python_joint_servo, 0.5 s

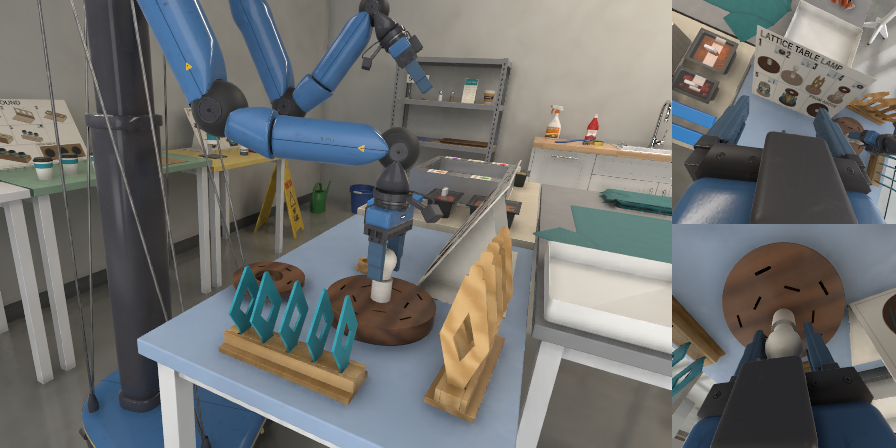R joints -4 19 70 0 -89 -150, 548 -184 99, 0 0 -100, 43 90 0, 54. L joints -2 18 128 0 -105 0, 582 200 436, 65 -2 -76, -3 -100 0, 94. Torso joints 793. Camera 580 -894 409, -17 94 -31, 98 20 7
right.servo_j([-0.068, 0.331, 1.218, -0.001, -1.553, -2.624])
right.gripper.move(0.054)
left.servo_j([-0.031, 0.312, 2.232, 0.001, -1.831, 0.002])
left.gripper.move(0.094)
torso.move(0.793)

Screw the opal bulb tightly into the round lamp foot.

right.servo_j([-0.067, 0.327, 1.224, 0.002, -1.549, -2.905])
right.gripper.move(0.040)
